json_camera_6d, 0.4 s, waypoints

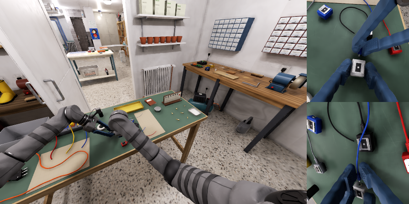R -225 199 684, -26 45 85, 23 89 -40, 6. L -278 200 671, 61 56 56, 26 53 -81, 23. Camera 594, 0 -82 -58
{"right": {"position": [-0.225, 0.199, 0.684], "rotation": [0.936, -0.092, 0.339, 0.232, 0.886, -0.402], "gripper": 0.006}, "left": {"position": [-0.278, 0.200, 0.671], "rotation": [0.745, -0.642, -0.179, 0.259, 0.527, -0.810], "gripper": 0.023}}

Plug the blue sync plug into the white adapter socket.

{"right": {"position": [-0.231, 0.199, 0.682], "rotation": [0.942, -0.101, 0.320, 0.233, 0.883, -0.407], "gripper": 0.000}, "left": {"position": [-0.277, 0.200, 0.671], "rotation": [0.748, -0.635, -0.193, 0.248, 0.537, -0.807], "gripper": 0.000}}
